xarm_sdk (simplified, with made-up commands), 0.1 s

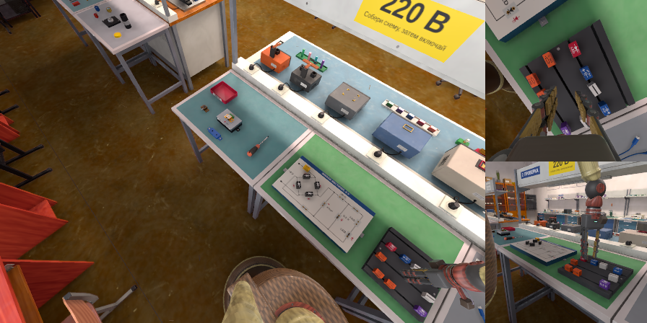R 562 -174 107, -1 1 -100, 95 -30 -2, 40. Base. Camera 16 241 1055, 26 38 -89, 82 -57 0
arm.set_servo_cartesian([562.1, -174.1, 107.3, -179.1, -0.5, 72.3])
arm.set_gripper_position(260)
base.move(0.0, 0.0, 0.0)

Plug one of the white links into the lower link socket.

arm.set_servo_cartesian([569.5, -221.9, 106.5, -179.5, -0.4, 82.3])
base.move(0.0, 0.1, 0.0)
